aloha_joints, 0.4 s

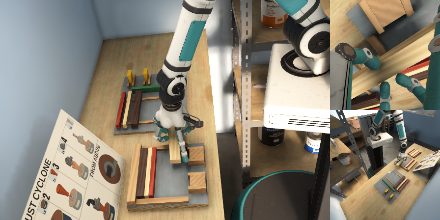R joints -26 29 127 -20 20 26, 461 165 92, 14 -6 -99, 94 33 11, 35, tips 0 -25 133, 107 -35 134, 15 21 133, -15 21 133, -101 -33 138. Torso joints 715. Base. Camera 116 982 985, 30 -69 -66, -95 -28 -14
[-0.455, 0.501, 2.215, -0.348, 0.343, 0.450, 0.22, 0.000, -0.025, 0.133, 0.107, -0.035, 0.134, 0.015, 0.021, 0.133, -0.015, 0.021, 0.133, -0.101, -0.033, 0.138, 0.715, 0.000, 0.000, 0.000]

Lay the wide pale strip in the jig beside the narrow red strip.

[-0.517, 0.524, 2.165, -0.340, 0.386, 0.546, 0.19, 0.000, -0.022, 0.131, 0.107, -0.035, 0.134, 0.016, 0.019, 0.132, -0.016, 0.019, 0.133, -0.101, -0.033, 0.138, 0.715, 0.000, 0.000, 0.000]
